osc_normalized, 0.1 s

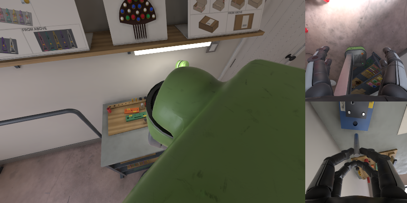R 291 -706 968, 26 17 -95, -50 86 1, 10, tips 18 -11 146, 18 15 146, -18 6 146, -18 -4 146. L 47 569 1059, 0 0 -100, 100 -9 0, 126, tips 18 74 147, 18 -74 147, -18 -74 147, -18 74 147. Base. Head -60 52. Camera 68 -67 1662, 31 -54 -78, -87 -50 0

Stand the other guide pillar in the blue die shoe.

[-0.048, -0.030, -0.026, -0.002, 0.000, -0.013, 1.00, 0.000, 0.000, 0.000, 0.000, 0.000, 0.000, 0.000, 0.000, 0.000, 0.000, 0.000, 0.000, -0.002, -0.002, 0.001, 0.000, 0.000, 0.000, -1.00, 0.000, 0.000, 0.000, 0.000, 0.000, 0.000, 0.000, 0.000, 0.000, 0.000, 0.000, 0.000, 0.000, 0.000, 0.000, 0.000, 0.000]
